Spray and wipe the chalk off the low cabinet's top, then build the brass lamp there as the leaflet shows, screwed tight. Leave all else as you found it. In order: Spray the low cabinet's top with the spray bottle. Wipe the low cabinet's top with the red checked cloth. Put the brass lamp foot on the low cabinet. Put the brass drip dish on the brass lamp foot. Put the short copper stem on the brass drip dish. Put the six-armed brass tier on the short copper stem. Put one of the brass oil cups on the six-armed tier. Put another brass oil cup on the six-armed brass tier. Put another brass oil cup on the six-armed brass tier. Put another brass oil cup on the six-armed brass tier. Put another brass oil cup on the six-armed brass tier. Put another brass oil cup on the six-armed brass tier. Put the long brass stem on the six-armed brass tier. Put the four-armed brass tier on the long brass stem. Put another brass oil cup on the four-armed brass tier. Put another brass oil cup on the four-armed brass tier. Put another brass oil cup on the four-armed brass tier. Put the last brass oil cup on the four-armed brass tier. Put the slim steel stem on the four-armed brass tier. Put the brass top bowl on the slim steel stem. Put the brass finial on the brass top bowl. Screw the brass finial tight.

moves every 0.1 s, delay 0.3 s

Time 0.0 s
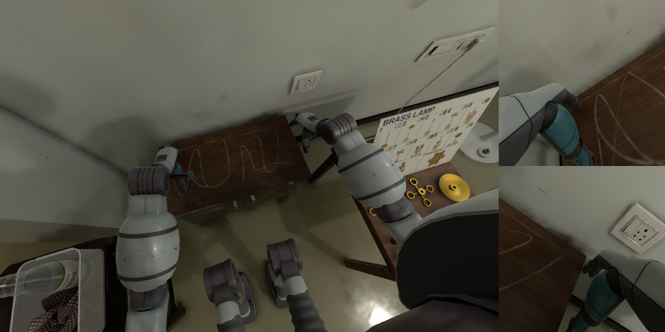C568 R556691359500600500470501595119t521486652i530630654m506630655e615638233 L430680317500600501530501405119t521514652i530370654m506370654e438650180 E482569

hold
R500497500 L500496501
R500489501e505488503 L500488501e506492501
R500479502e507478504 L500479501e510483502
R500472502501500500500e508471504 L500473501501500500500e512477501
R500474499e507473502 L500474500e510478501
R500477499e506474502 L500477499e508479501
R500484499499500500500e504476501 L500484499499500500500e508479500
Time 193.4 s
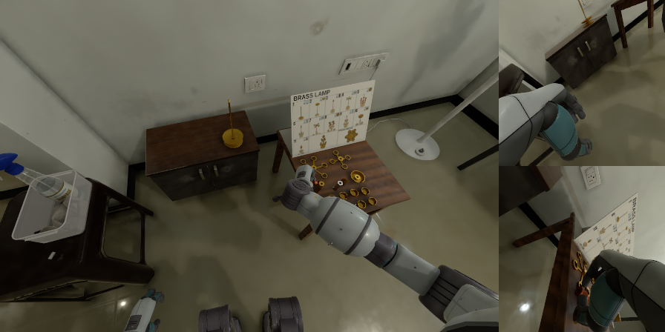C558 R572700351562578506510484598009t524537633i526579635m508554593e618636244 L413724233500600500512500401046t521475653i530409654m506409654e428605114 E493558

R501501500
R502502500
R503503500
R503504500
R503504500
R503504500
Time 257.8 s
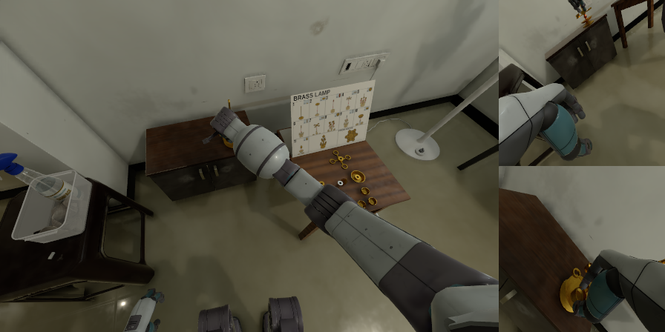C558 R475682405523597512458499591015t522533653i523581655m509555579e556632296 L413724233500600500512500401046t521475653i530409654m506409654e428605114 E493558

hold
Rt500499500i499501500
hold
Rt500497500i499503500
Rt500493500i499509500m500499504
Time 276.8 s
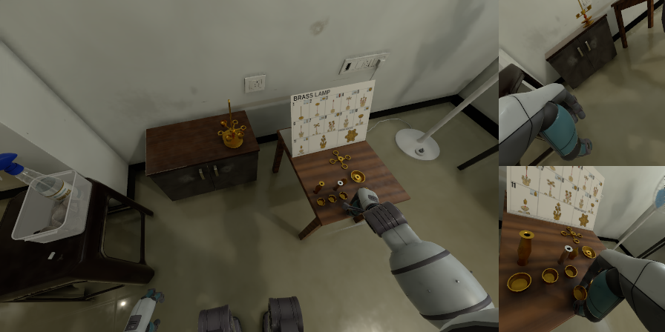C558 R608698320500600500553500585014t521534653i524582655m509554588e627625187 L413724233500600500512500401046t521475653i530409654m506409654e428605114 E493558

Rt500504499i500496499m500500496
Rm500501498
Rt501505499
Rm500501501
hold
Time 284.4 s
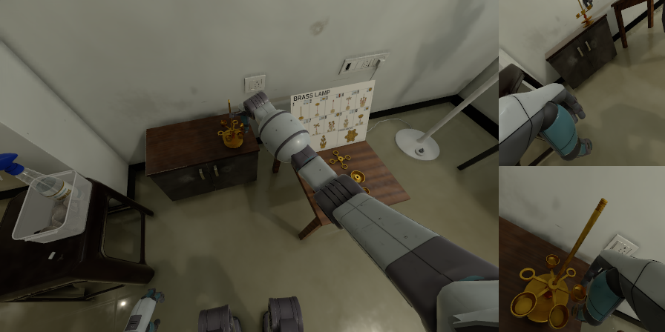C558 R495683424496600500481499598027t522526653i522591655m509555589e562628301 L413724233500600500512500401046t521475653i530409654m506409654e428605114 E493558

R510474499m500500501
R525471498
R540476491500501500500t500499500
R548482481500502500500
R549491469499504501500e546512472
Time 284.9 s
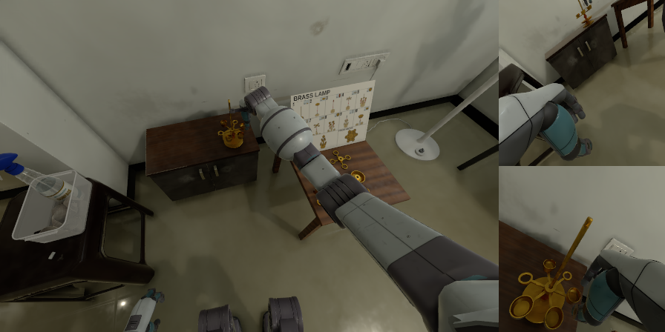C558 R497676424496600501481499598027t522525653i522591655m509554592e564627301 L414724233500600500512500401046t521475653i530409654m506409654e428605114 E493558

R545496461499505501500e545513466
R542500455499506500500e542514462
R540501453499506500500
R540501452498507500500
R540501452498506500500
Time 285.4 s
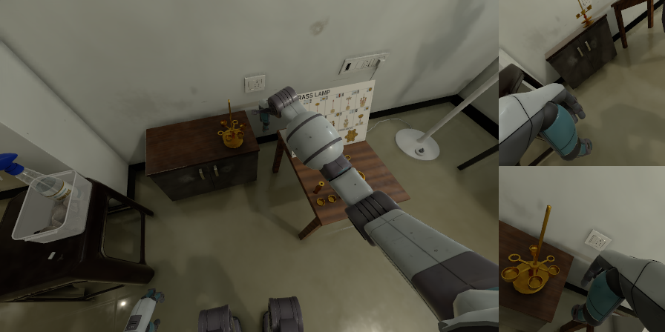C558 R519669411495600501487498599028t522525653i522591655m508554592e584631290 L413724233500600500512500401046t521475653i530409654m506409654e428605114 E493558

R540501452499506500500
R540502453499506500500
R541501454498507500500e536498456
R542502455498507500500e536495456
R544502456499508500500e535493455
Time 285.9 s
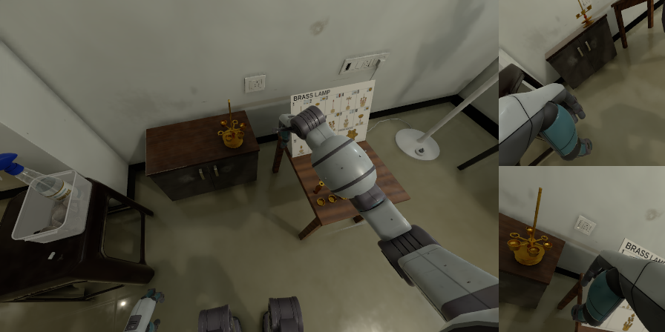C558 R539669387495600501498498600028t522525653i522591655m508554592e603637268 L413724233500600500512500401046t521475653i530409654m506409654e428605114 E493558

R544504456499508500500
R546504459499509499500
R548505461498509499500
R550506464498510499500
R552507467499511499500
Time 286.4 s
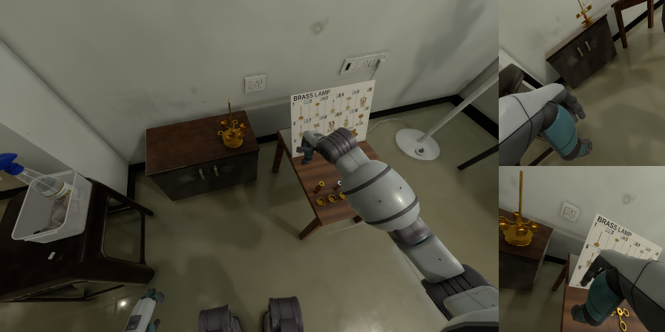C558 R559669365495600501510499599028t522525653i522591655m508554592e620635245 L413724233500600500512500401046t521475653i530409654m506409654e428605114 E493558

R554508472499512499500
R556509477499512499500e518484465
R558510483499513498500e515485471
R559512488499514498500
R559512491499515498500
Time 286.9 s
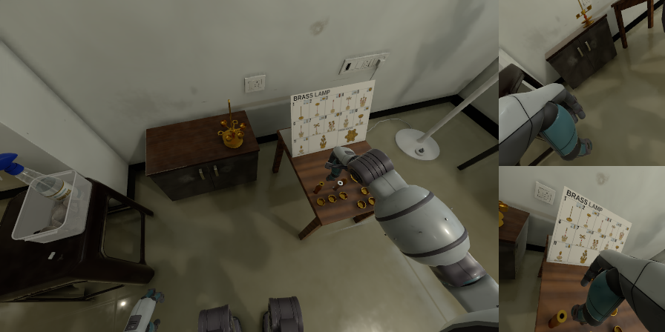C558 R585672349496600501529501596028t522525653i522591655m508554592e632628222 L413724233500600500512500401046t521475653i530409654m506409654e428605114 E493558

R559513493499515498500
R557515492499513498500
R555519489500511498500e503495483
R547520487500508498500e503494483
R534519487500505498500e502495485
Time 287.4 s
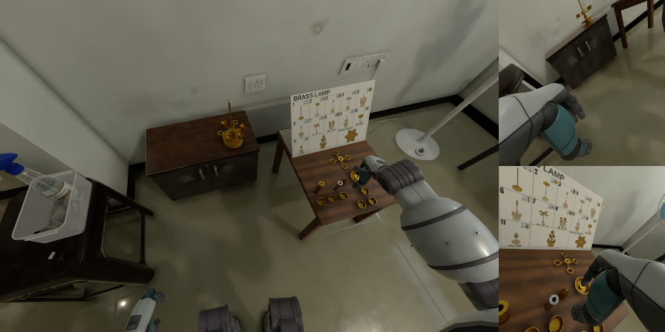C558 R614678343498600500551501586028t522525653i522591655m508554592e636623210 L413724233500600500512500401046t521475653i530409654m506409654e428605114 E493558

R519513491
R508507495
hold
hold
hold
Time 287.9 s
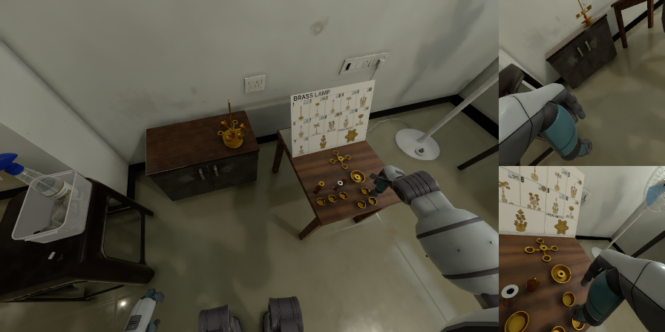C558 R632686338499600500559500581028t522525653i522591655m508554592e637621203 L413724233500600500512500401046t521475653i530409654m506409654e428605114 E493558

R498508502
R496516503
R495523504
R496523504
R497520503
R499515500
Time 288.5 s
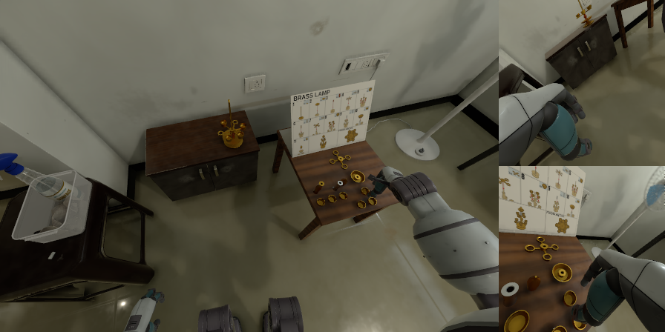C558 R631689338500600500559500581028t522525653i522591655m508554592e636622203 L413724233500600500512500401046t521475653i530409654m506409654e428605114 E493558

R500508499
R500503500
hold
Rt500502500i500496500
Rt500505500i501493500
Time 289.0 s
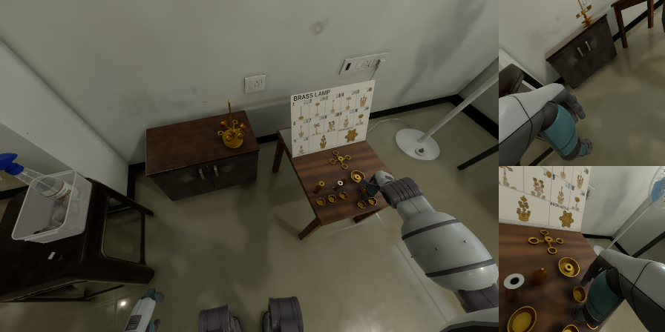C558 R630698339500600500559500581028t522525653i522591655m508554592e632626204 L413724233500600500512500401046t521475653i530409654m506409654e428605114 E493558

Rt500509500i501490500
Rt500511500
Ri500493500
Rt500500499i500496499
Rt500502499i501492498m500500497
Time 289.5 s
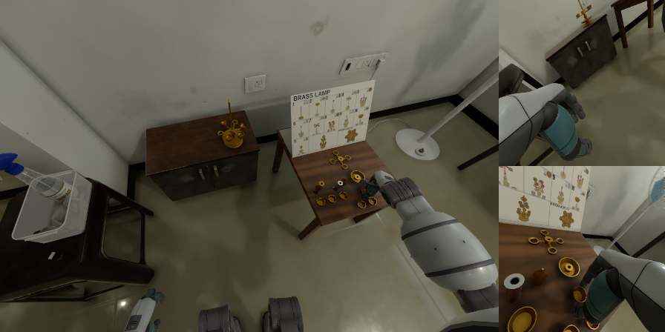C558 R630698339500600500559500581018t522531653i523583655m508554592e632626204 L413724233500600500512500401046t521475653i530409654m506409654e428605114 E493558

Rt501507498i502489497m500499496
Rt501509498
Rt501512498i501490498m500500496
Rm500500496
Rm500500496
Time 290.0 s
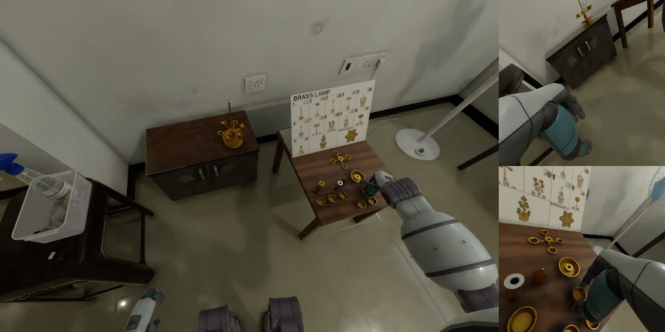C558 R630698339500600500559500581015t521532653i523579655m508554589e632626204 L413724233500600500512500401046t521475653i530409654m506409654e428605114 E493558

Ri502489497m500500496
Rm500500496
R500495500m500500496
R500485500m500501497
R497472501e511490500
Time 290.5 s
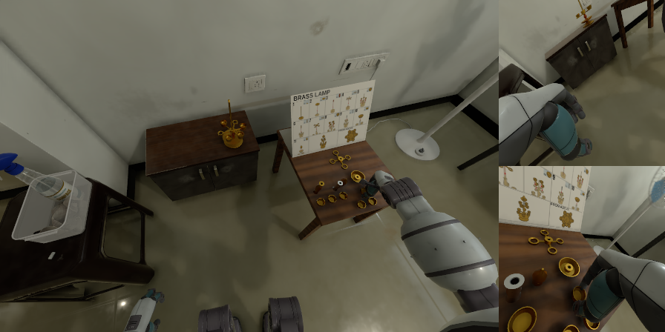C558 R630698339500600500559500581014t521533653i523580655m509554584e632626204 L413724233500600500512500401046t521475653i530409654m506409654e428605114 E493558

R492460502500499500500
R480459506500497500500m500501498
R465466510499495500500
R452477514499494500500
R448481516500493500500
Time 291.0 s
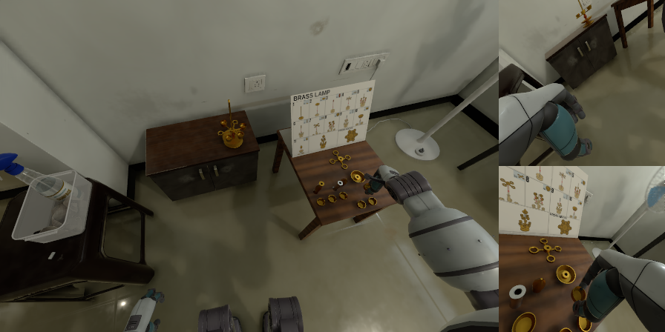C558 R628686340500600501558500581014t521533653i524579655m509555580e635623204 L413724233500600500512500401046t521475653i530409654m506409654e428605114 E493558

R446484516500493501500e492511527
R446484516500493501500
R447484516500493500500
R446484516500492500500
R446485516500492501500
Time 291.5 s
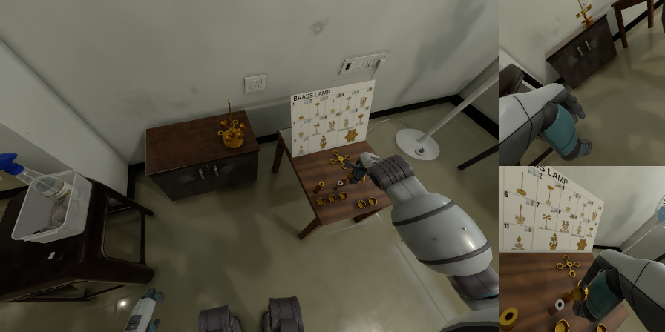C558 R604675347500600500549500587015t521533653i524579655m509556578e634626214 L414724233500600500512500401046t521475653i530409654m506409654e428605114 E493558

R446486516500492501500t502511497i501490497e481512534
R447487517500492501500e480511535
R446488517500492500500e478511536
R445490517500491501500
R445490517500491501500
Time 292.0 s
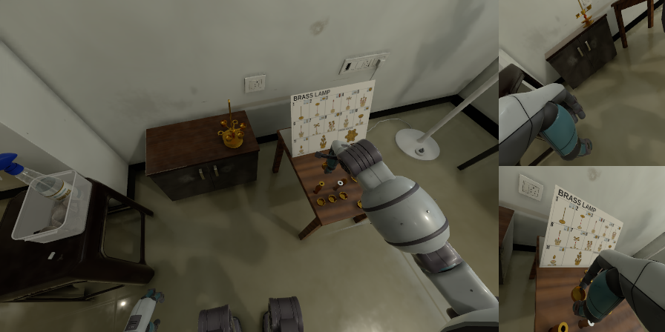C558 R578667355500600500537500593015t522533653i523579655m509556578e626633230 L413724233500600500512500401046t521475653i530409654m506409654e428605114 E493558

R446492518500491501500
R445494518500491500500
R445496518500490500500
R445496518500490500500e470505532
R445498518500490501500e471503531
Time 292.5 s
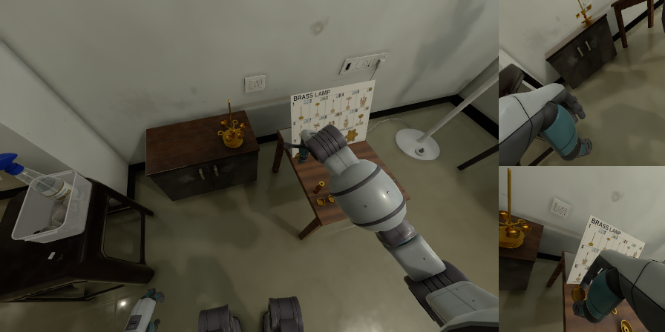C558 R550663364500600500523500597015t522533653i523580655m509556578e613638247 L413724233500600500512500401046t521475653i530409654m506409654e428605114 E493558

R445500519500489501500
R445502519500489501500
R446502519501489501500
R446504519501489501500
R446505519501489501500e469497527
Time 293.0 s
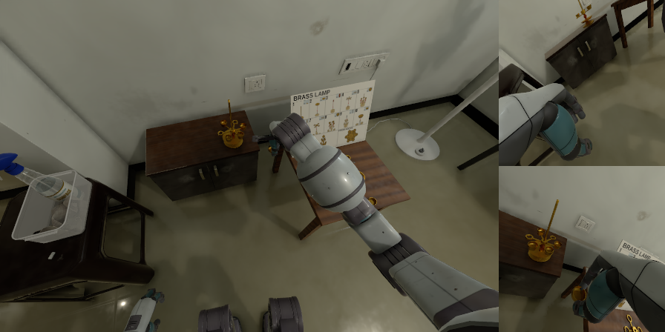C558 R523662373500600499505501600015t522533653i523580655m509556578e597641264 L413724233500600500512500401046t521475653i530409654m506409654e428605114 E493558

R445505519500488500500
R446505519500488500500
R446505520501489501500
R447505523501490501500
R450506528501490501500e473482533
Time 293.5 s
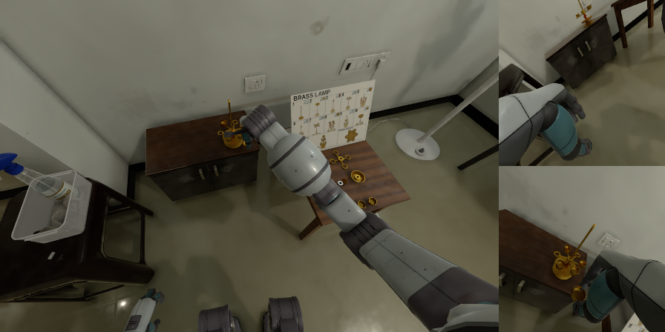C558 R496664383501600499485501599015t522533653i523580655m509556578e580640278 L413724233500600500512500401046t521475653i530409654m506409654e428605114 E493558

R457506536500492501500e478474540
R467507544500495501500e476473538
R474507549e470476532
R483506546501499501500
R490504536
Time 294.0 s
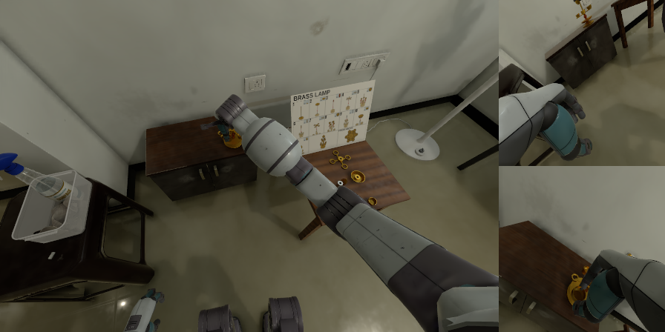C558 R471667397501600499469501595015t522533653i523580655m509556578e564633294 L413724233500600500512500401046t521475653i530409654m506409654e428605114 E493558

R495503523
hold
hold
hold
hold
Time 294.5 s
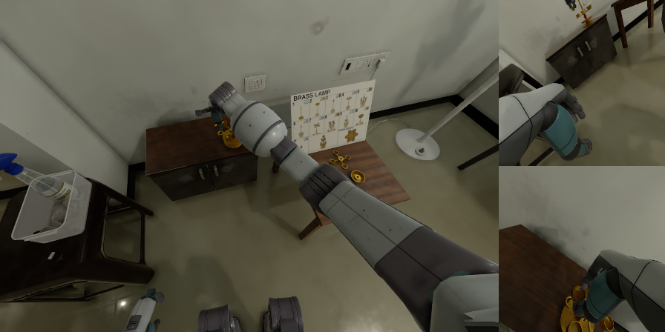C558 R464669415500600499468501595015t522533653i523580655m509556578e552623307 L413724233500600500512500401046t521475653i530409654m506409654e428605114 E493558

hold
R502510502500500501500
R503520503501500502500
R504527502
R502526502
